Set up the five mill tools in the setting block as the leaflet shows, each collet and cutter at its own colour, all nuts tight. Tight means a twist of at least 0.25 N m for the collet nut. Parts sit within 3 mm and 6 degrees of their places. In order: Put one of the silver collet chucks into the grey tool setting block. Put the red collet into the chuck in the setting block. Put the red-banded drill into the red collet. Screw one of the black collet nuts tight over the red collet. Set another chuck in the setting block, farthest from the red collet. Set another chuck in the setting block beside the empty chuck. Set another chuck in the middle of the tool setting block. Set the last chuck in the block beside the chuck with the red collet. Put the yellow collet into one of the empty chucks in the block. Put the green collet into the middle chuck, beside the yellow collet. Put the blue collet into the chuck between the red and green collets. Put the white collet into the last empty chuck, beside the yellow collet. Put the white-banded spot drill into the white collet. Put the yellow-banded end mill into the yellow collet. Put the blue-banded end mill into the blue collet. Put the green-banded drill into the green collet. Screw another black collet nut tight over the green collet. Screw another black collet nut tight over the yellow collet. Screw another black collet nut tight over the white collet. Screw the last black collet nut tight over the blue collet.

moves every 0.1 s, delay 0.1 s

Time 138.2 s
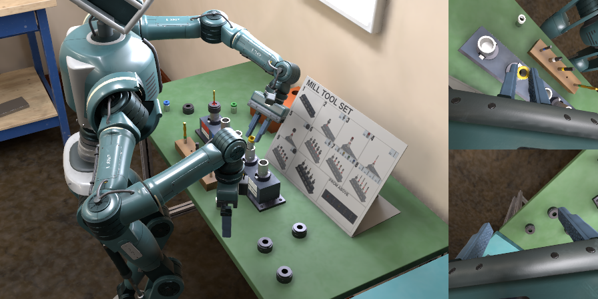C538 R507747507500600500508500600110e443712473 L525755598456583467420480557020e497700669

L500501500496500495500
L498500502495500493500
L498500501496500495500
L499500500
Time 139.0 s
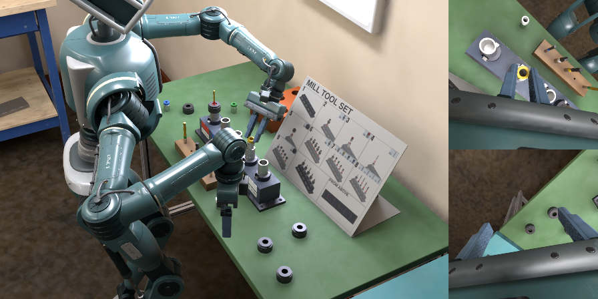C538 R507747507500600500508500600110e443712473 L525756598463585462419490558020e496700675

L498506502496500494500
L499512501
L499515501e501504498
L499513500
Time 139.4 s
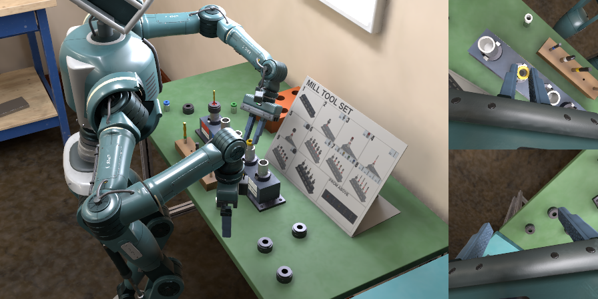C538 R507747507500600500508500600110e443712473 L524760599469585458418499558020e495702680

L499507500
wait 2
L500500500
L500500500500500500514
hold
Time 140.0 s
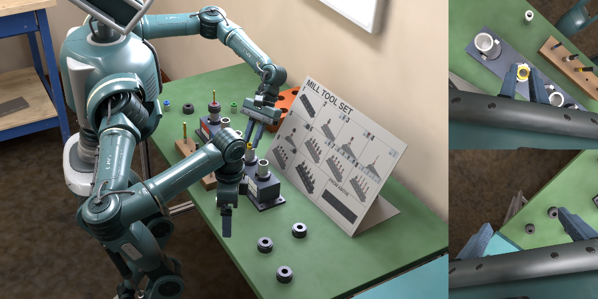C538 R507747507500600500508500600110e444712473 L524762599469585458418499558020e495702680

hold
hold
L500499500
L500494500
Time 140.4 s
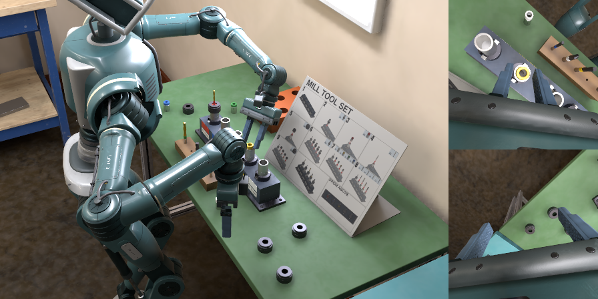C538 R507747507500600500508500600110e444712473 L524762599469585458418499558034e495702680

L500490503500500499504
L499488518502498497500
L496489535505497496500
L495495547507496496500
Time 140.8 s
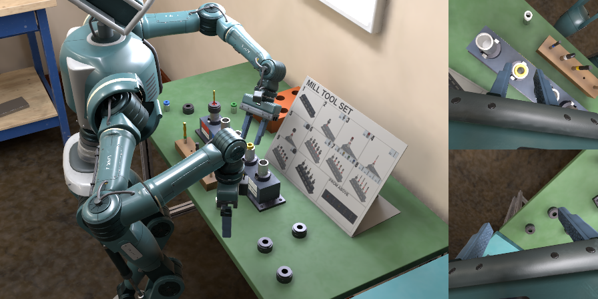C538 R507747507500600500508500600110e444712473 L524759602471586459418500557038e494700684

L494503552507496496500
L494508554507496496500e480489538
L493510554508496496500
L493511554508496496500
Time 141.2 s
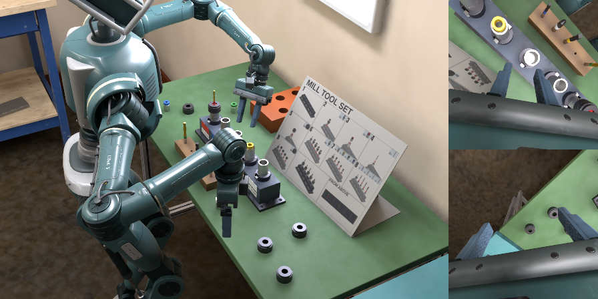C538 R507747507500600500508500600110e444712473 L521759624480592466414500551038e486694700

L494512553508496496500
L494512553508496496500
L493511553508496496500e475496526
L494511553508496496500e475495523
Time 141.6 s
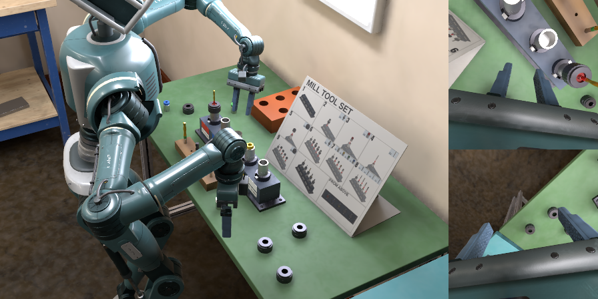C538 R507747507500600500508500600110e443712473 L519764647488596476411500546038e476692714

L494511553508496497500e475497521
L493513553508496497500e474499520
L494514552508497497500
L494516550508497497500
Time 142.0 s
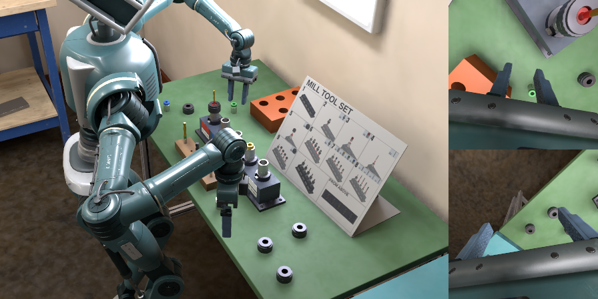C538 R507747507500600500508500600110e443712473 L516769671495599487408500540038e464691724

L495518546508496497500
L495519533507497498500
L498517520505498498500
L499510509
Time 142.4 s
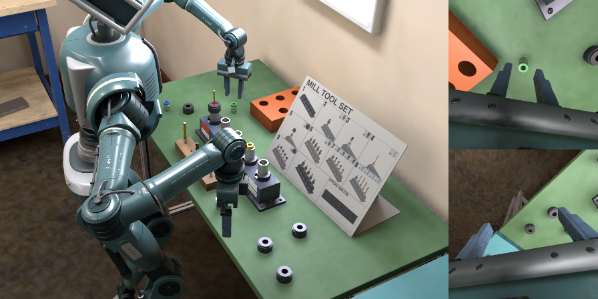C538 R507747507500600500508500600110e444712473 L514777690499600498406500535038e456693729

hold
hold
L500500499
hold
hold
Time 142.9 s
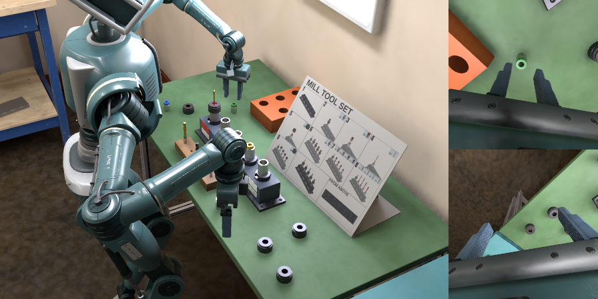C538 R507747507500600500508500600110e444712473 L513780692500600500406500534038e456694730

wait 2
L501500499
hold
L500500500
hold
L500504501
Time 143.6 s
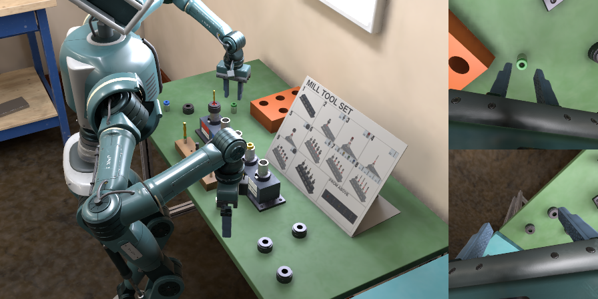C538 R507747507500600500508500600110e444712473 L513780692500600500406500534038e456694730

L502512502
L503517502
L502518502
L500514501
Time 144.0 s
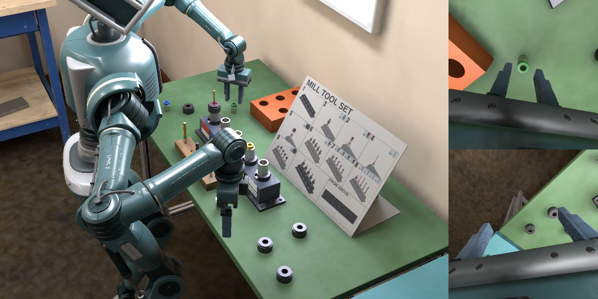C538 R507747507500600500508500600110e444712473 L514785693500600500406500534038e457696729

L499509500
hold
L500501500
hold
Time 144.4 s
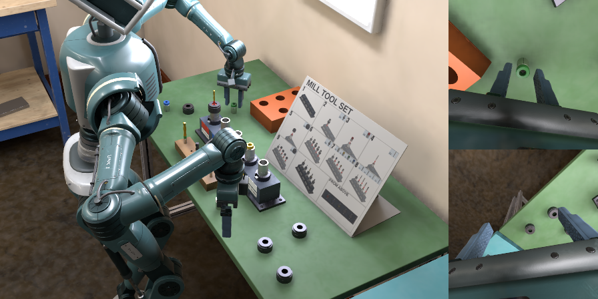C538 R507747507500600500508500600110e444712473 L514788693500600500406500534038e458698729

L500500500500500500472
hold
hold
hold
hold
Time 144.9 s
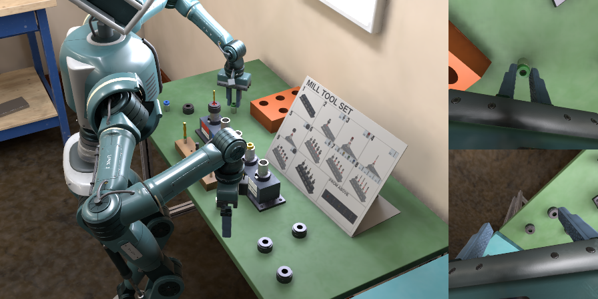C538 R507747507500600500508500600110e444712473 L514788693500600500406500534022e458698729

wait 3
L500497500
L501492498
L504482490e504488497
L508473479
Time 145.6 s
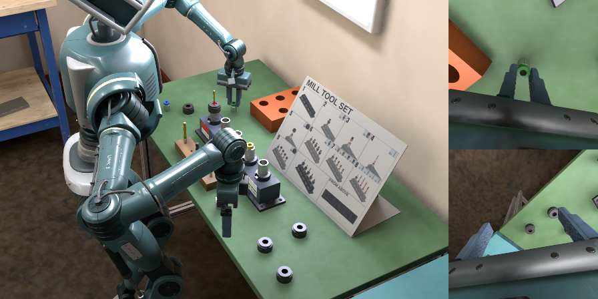C538 R507747507500600500508500600110e444712473 L514787692500600500406500534021e458698729

L512471469
L513474462
L514478458
L514480456
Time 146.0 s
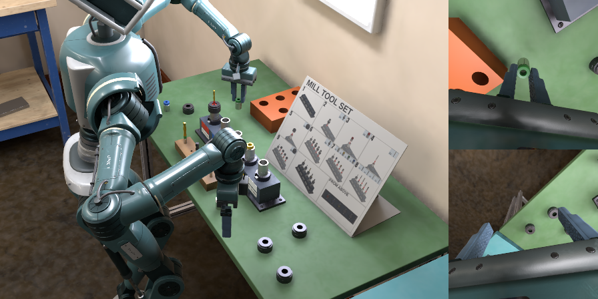C538 R507747507500600500508500600110e444712473 L519775680500600500406500534021e465692724

L512481456
L509481455e524489474
L505481455e522487473
L501480455
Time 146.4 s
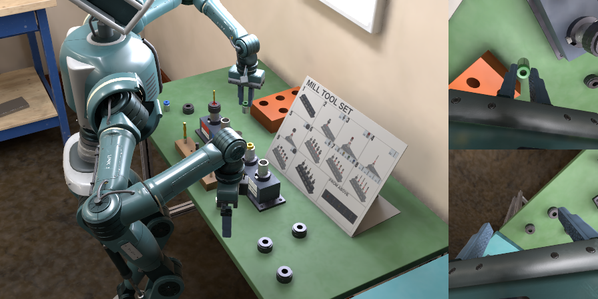C538 R507747507500600499508501600110e444712473 L524767660500600500406499534021e476688713

L496481456
L493481455
L490481455
L487482456
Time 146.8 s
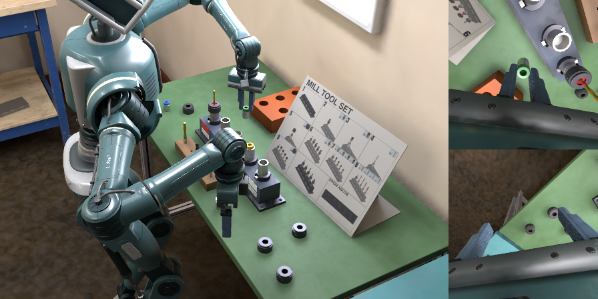C538 R507747507500600499508501600110e443712473 L522758641500600500406500535021e484683702

L487486457
L488491460
L491501471e508496478
L495508483
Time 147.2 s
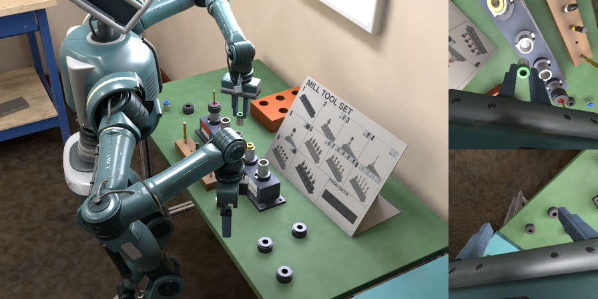C538 R507747507500600500508500600110e443712473 L516752622499600500406499535021e489680689

L498507493499499499500
L499502498
L500499500500500500500
hold
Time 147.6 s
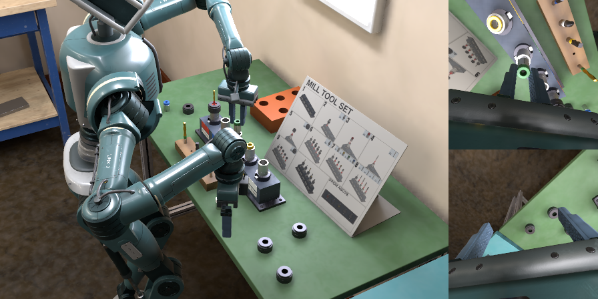C538 R507747507500600500508500600110e443712473 L515755617500600500406500534021e490680686

L500500500
hold
hold
L500500501
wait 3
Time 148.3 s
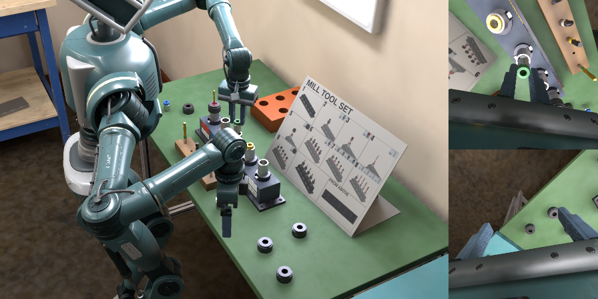C538 R507747507500600500508500600110e443712473 L515755617500600500406500534021e490680686

L501501500503500507500
L502502499505500514500
L502503498505500513500
L501503499503500509500
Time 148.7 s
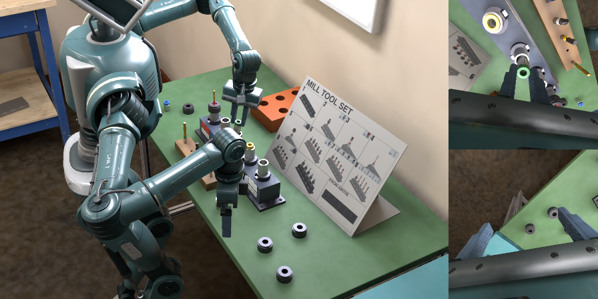C538 R507747507500600500508500600110e443712473 L516755617487599504407486534021e492682682

L500503500
L500503500501500501500
L501503500
L502502499
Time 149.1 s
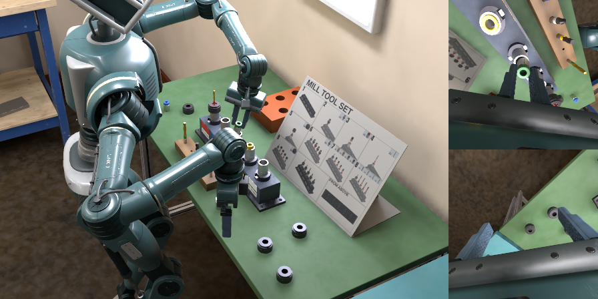C538 R507747507500600500508500600110e443712473 L516757617481598507408480534021e494684679

L502501499499500499500
L502501499499500497500
L500500500498500494500
L498500501497500492500
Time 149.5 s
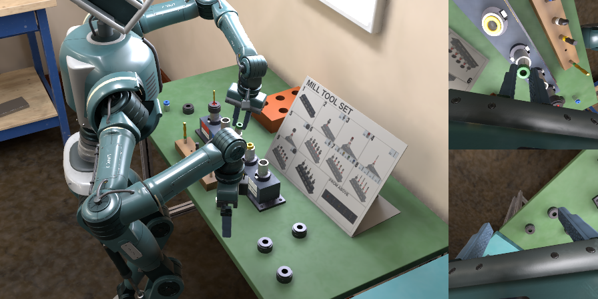C538 R507747507500600500508500600110e443712473 L516757616484599506407483534021e494685679

L498500501497500495500
hold
L500500500500500500500
hold
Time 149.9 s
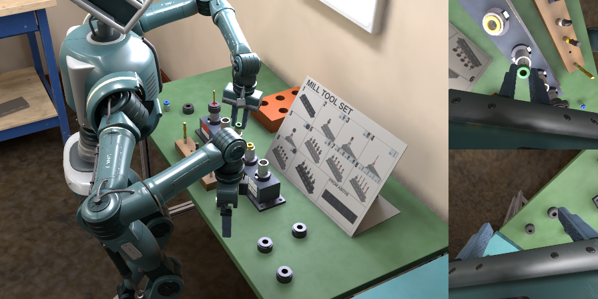C538 R507747507500600500508500600110e443712473 L516757617490599503407490534021e492683682

L499500500500500499500
L498500501498500494500
L497501501497500491500
L497506500498500494500
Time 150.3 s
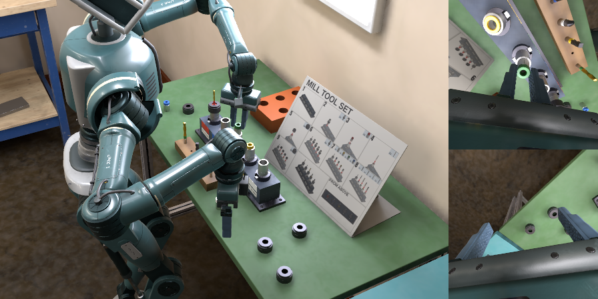C538 R507747507500600500508500600110e443712473 L515758617496600501406496534021e492683683

L499512500499500498500
L499514500
L499512500
L499508500
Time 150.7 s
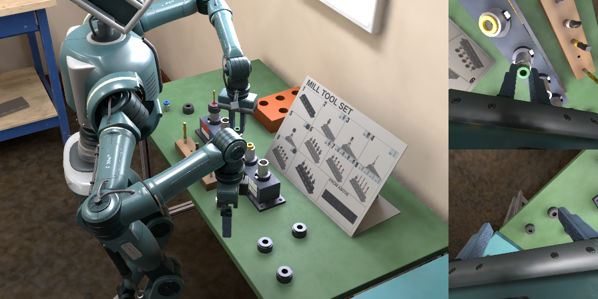C538 R507747507500600500508500600110e443712473 L515762617500600500406500534021e492684685

hold
hold
L499500499
L499500499500500500513
hold
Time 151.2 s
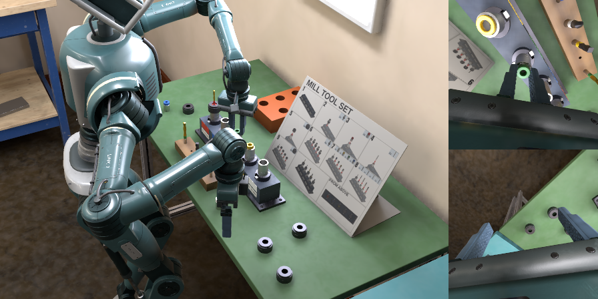C538 R507747507500600500508500600110e443712473 L515764617500600500406500534022e492685685

L500499500
hold
L501499501
L501495500
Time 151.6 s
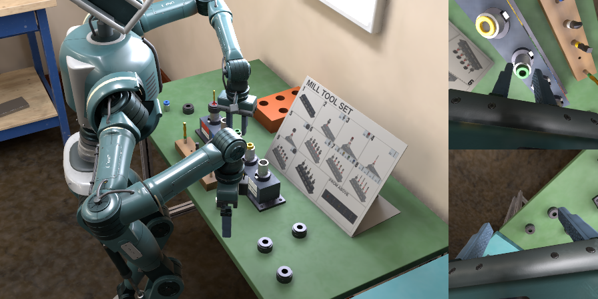C538 R507747507500600500508500600110e443712473 L515764617500600500406500534034e492685685

L500489503500500500504
L500485518499499501500
L500486535497497501500
L500492547496497501500e477495545
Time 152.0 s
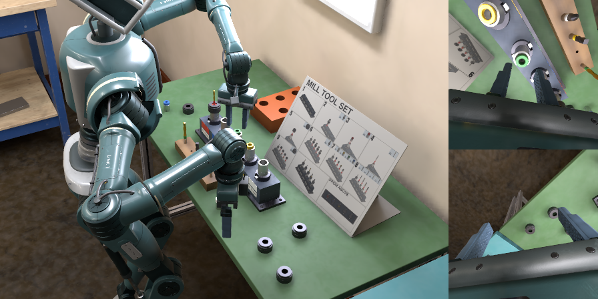C538 R507747507500600500508500600110e443712473 L515759622500600499406500533038e490683688

L500500552496497502500
L500505553497497502500
L499507553497497502500
L497508554497496501500
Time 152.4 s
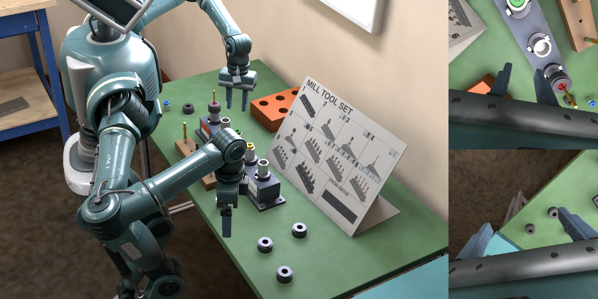C538 R507747507500600500508500600110e443712473 L515759645498600493404500528038e479683708

L493509553497496501500
L486509550497497501500e461508533
L479510548497497501500e456506531
L471510544496497501500
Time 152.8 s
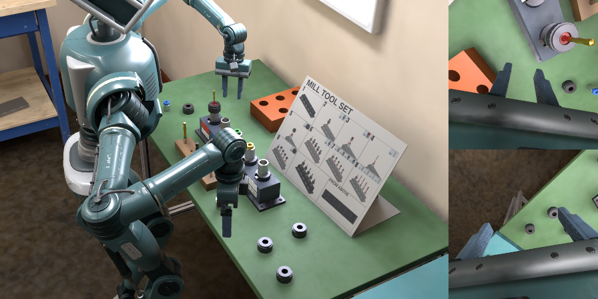C538 R507747507500600500508500600110e443712473 L511763668497599487403500523038e463688724

L465510538496497502500
L458509531497496501500
L453509525497496501500
L450508519496497501500
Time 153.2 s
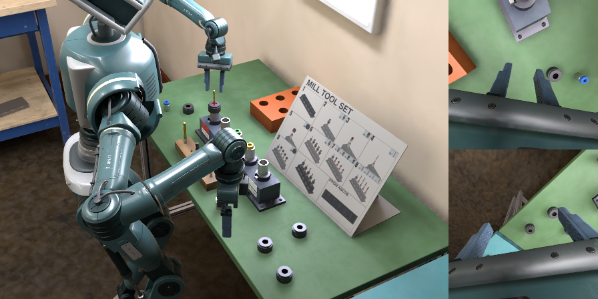C538 R507747507500600500508500600110e443712473 L494767684497598482402501518038e440693736

L448508515496497501500
L447509512496497501500
L448510511497497501500
L450513511497497502500
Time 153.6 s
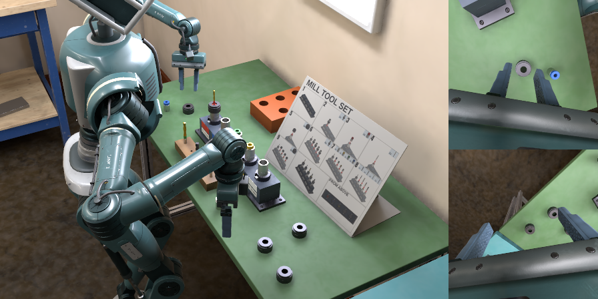C538 R507747507500600500508500600110e443712473 L472771691497597475401501513038e411701739

L454515510496497501500e439514480
L466516507497497501500e457511482
L480516505e479503490
L492510503e494496498
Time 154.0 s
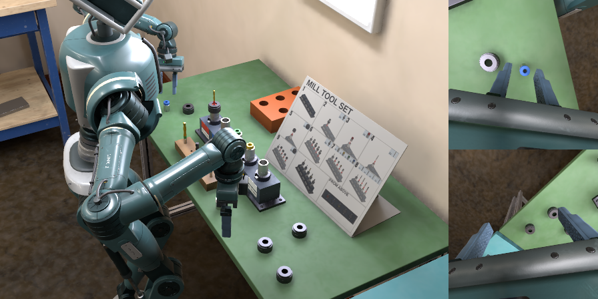C538 R507747507500600500508500600110e443712473 L454778695498596471400500509038e386707731

L497504501e499497500
L500500500500500500500
hold
L501501500
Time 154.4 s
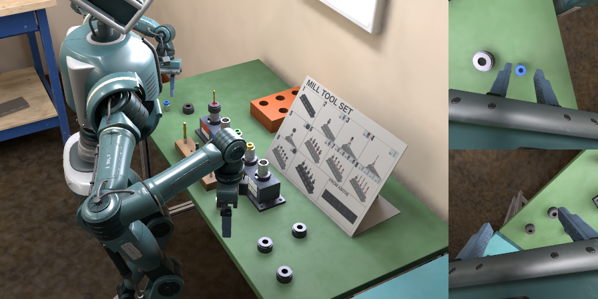C538 R507747507500600500508500600110e443712473 L453779695497596471400500509038e384706730

L501508502
L501515504e510493505
L501518503e513490507
L500516501e512491506
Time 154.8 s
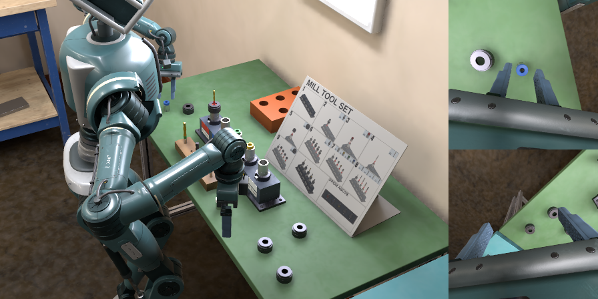C538 R507747507500600500508500600110e443712473 L453784696497596471400500509038e387705732

L500511500
L500506500
hold
hold
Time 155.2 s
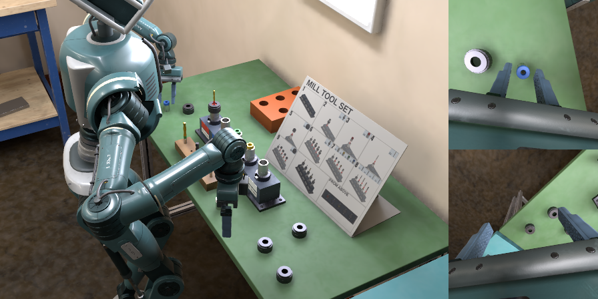C538 R507747507500600500508500600110e443712473 L453788696497596471400500509038e390702733

L500500500500500500472
hold
hold
hold
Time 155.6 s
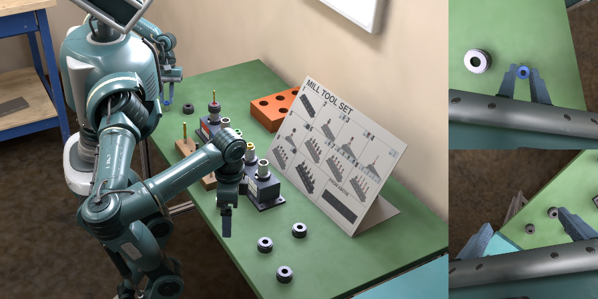C538 R507747507500600500508500600110e443712473 L453788696497596471400500509021e391702733

hold
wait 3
L500497500
L501491500
L504475499
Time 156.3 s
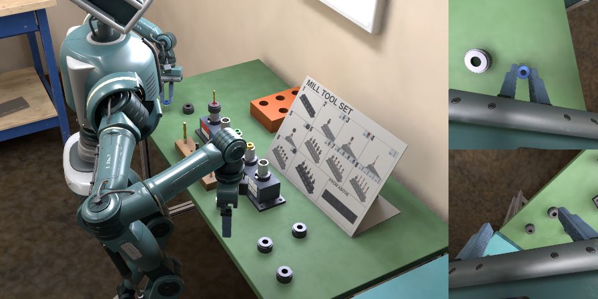C538 R507747507500600500508500600110e443712473 L453787696497596471400500509020e390702733

L507460497
L515455493
L525456488
L534462484
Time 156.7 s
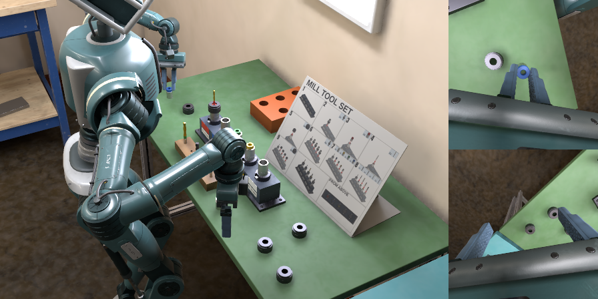C538 R507747507500600500508500600110e443712473 L458771694498596471400500509020e388702732

L540470481
L544478480
L547483478
Re500500500 L548488477e562487502
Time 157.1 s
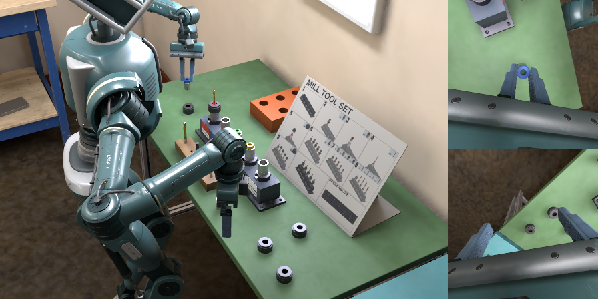C538 R507747507500600500508500600110e443712473 L476758686497596471400499509020e409701738

L548491475
L546491473
L544491470
L539491466
